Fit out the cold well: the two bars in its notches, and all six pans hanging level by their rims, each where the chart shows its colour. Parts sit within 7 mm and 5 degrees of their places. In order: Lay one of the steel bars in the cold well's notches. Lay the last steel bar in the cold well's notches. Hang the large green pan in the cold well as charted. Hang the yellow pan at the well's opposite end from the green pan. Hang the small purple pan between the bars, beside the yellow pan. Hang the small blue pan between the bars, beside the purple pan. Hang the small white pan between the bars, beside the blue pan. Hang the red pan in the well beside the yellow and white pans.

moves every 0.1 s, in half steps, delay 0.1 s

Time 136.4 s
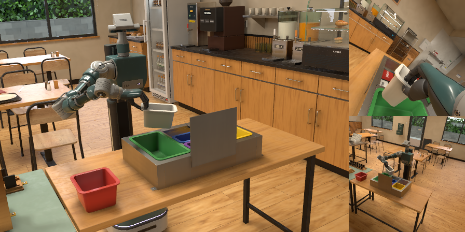C518 R464621664546587517583451527000t516540623i521555625m504553624r487550621l472552610e361625688

R585526535500462496500
R570536540500464496500
R550538537500472496500
R534532528499480497500
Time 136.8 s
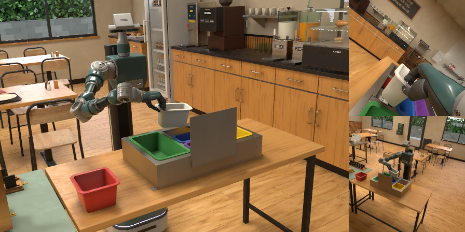C518 R482626672542586530571449549000t516540623i521555625m504553624r487550622l472552610e383628685

R518520520499488497500t497512496r501496498l501500499
R510512513
R505506508500498500500
R502502505500498500500
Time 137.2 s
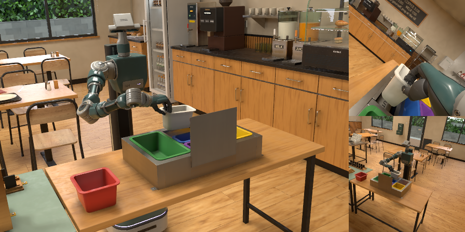C518 R487631676540585533564448556000t515539623i521555625m504553624r488550621l473552609e390630685

hold
R501498503
hold
hold
R502516501500500496500e494506504
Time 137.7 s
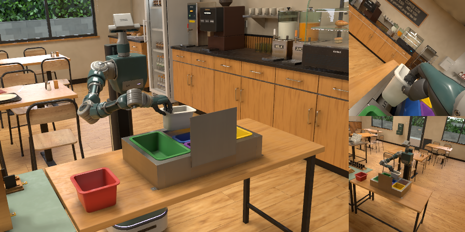C518 R487632676539585534564448557000t515539623i521555625m504553624r488550621l473552609e390631685

R503536499498502489500
R501560498497502490500
R502568501496500494500
R503570503495500502500
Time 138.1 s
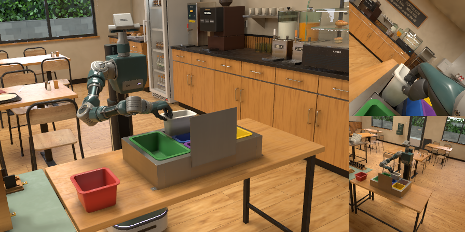C518 R488640675544584532562446557000t515539623i521555625m504553624r488550621l473552609e388634687

R502564505493500508500
R500544504492500510500
R500524504494500509500
R500510504496500505500
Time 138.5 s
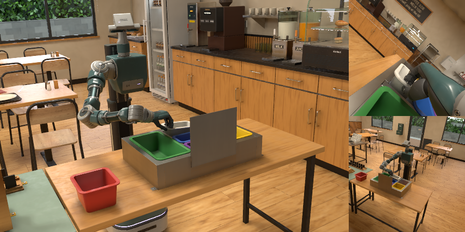C518 R488652676541587529564451559000t515539623i521555625m504553624r488550621l473552609e388638689

R502506505499500504500
R501502503
hold
hold
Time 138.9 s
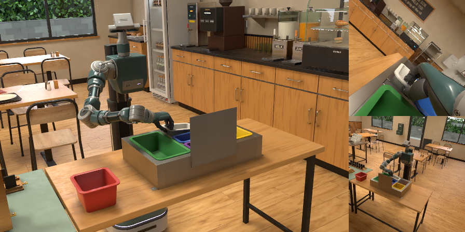C518 R488654676538588527565454560000t515539623i521555625m504553624r488550621l473552609e389638689

hold
R501500503498500499500t499506498i499494498m500498499r500498499
Rt500499500i500499500m500499500r500499500
Ri500501500m500501500r500501500l500501500
R501496503
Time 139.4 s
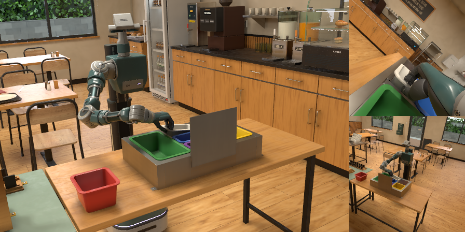C518 R488654676538589527565454560002t516538624i521556625m504553624r487550622l473552609e389638689

Rt499500500m500501500r500501500l500502500
R499494502l500501500
R497494501t499494500i500505500m500507500r500507500l500506500
R496492499t499487500i500513499m500512500r500518501l499516500
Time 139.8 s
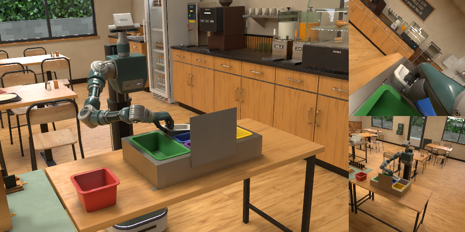C518 R488653675538588527565454560004t515537624i521557625m504554624r487551622l473553609e389638689

Rt500485500i500514500m500513501
Rt500487500i500508500r500510499
Rt500492500i500501501r500503499l500505500
Rt500497500r500501499
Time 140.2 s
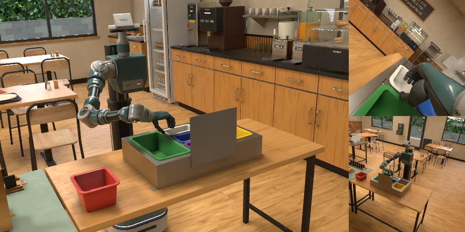C518 R488652675538588527565454560032t515522624i521570625m504567625r487568622l472569609e389637689

R499496502t500499500
R494482498497504501500t500500501
R487466489497508501500t500502501e480482490
R472460472500516500500t500504501
